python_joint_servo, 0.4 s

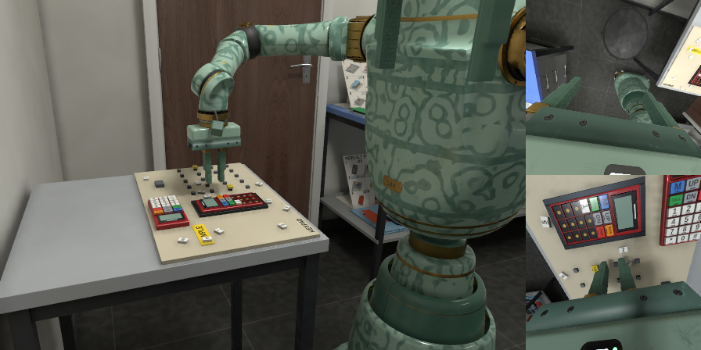R joints 99 47 -107 106 -121 87 -58, 477 -224 53, 0 0 -100, 100 4 0, 19. L joints -4 136 22 104 164 -99 56, 431 344 350, 0 0 -100, 0 -100 0, 110. Torso joints 281. Base. Camera 720 652 372, -36 -87 -33, -93 38 2
right.servo_j([1.725, 0.813, -1.865, 1.850, -2.113, 1.522, -1.005])
right.gripper.move(0.019)
left.servo_j([-0.071, 2.373, 0.383, 1.816, 2.863, -1.719, 0.975])
left.gripper.move(0.110)
torso.move(0.281)
base.move(0.000, 0.000, 0.000)

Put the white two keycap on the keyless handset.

right.servo_j([1.729, 0.934, -1.895, 1.730, -2.061, 1.477, -1.283])
left.servo_j([-0.071, 2.373, 0.382, 1.816, 2.862, -1.719, 0.975])
